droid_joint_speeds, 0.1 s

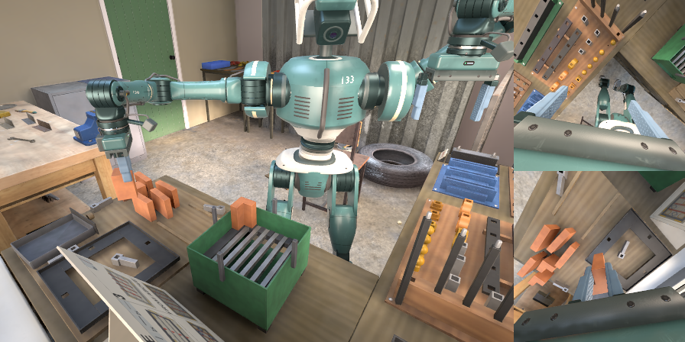R joints 93 83 -83 92 -89 101 74, 403 -509 232, 0 0 -100, 91 42 0, 21. L joints -13 134 40 114 -43 89 -135, 340 241 395, 0 0 -100, 0 -100 0, 110. Torso joints 424. Base. Camera 972 -78 574, -87 -14 -48, -14 99 -2

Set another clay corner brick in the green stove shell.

[0.04, -0.55, 0.11, 0.03, 0.02, 0.17, 1.28, 1.00, 0.00, -0.01, 0.00, 0.00, 0.00, 0.00, -0.01, 0.00, 0.000, 0.000, 0.000, 0.00]
